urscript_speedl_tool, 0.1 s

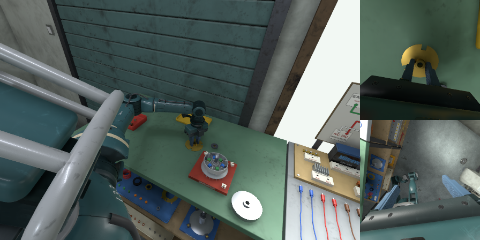R 207 311 -128, 0 100 0, 17 0 -98, 110. L 104 616 663, 0 100 0, 86 0 51, 28. Base. Camera 633, 3 58 81, 100 -4 0

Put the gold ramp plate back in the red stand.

speedl(in_tool([0.000, 0.000, 0.000, 0.00, 0.00, 0.00]), a=5) # right
rq_move(0) # right
speedl(in_tool([0.000, 0.000, 0.000, 0.00, 0.00, 0.00]), a=5) # left
rq_move(255) # left
set_base([0.000, 0.000, 0.00])
